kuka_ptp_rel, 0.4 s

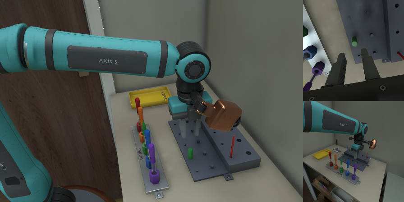R joints 6 -10 112 0 78 85, 549 -56 116, 0 -1 -100, 100 -3 0, 28. Camera 363 -569 597, 13 82 -56, 97 -21 -8

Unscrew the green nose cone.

PTP_REL {A1 -1.31, A2 -3.55, A3 -1.03, A4 0.33, A5 4.87, A6 16.21}
GRIP(21.2)
